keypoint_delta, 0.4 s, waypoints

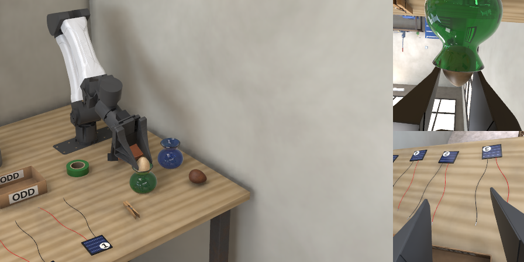R -660 840 1144, 81 37 -45, -51 7 -86, 75. L -127 881 1463, 60 34 -73, 79 -13 60, 40. Camera 962, 1 47 88, 100 -1 0

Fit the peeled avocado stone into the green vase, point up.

R500500500 L499494501497500499505499504
